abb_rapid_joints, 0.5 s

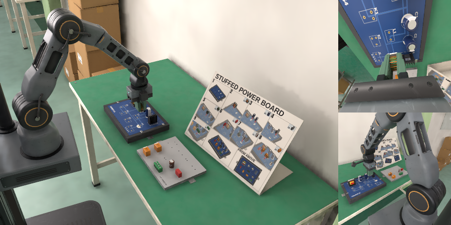R joints -11 25 112 -1 43 93, 475 76 903, 1 -1 -100, 99 13 1, 13. Torso joints 478. Base. Camera 132 -1048 1703, 32 75 -58, 92 -38 1
MoveAbsJ [-10.5,24.7,112.1,-0.6,42.7,93.4], vmax, fine, tool0;
g_MoveTo 13.0;
Set_torso [478.3];
Set_base [0.0,0.0,0.0];

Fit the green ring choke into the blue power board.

MoveAbsJ [-15.6,29.2,113.1,-0.2,37.1,98.2], vmax, fine, tool0;
g_MoveTo 0.0;
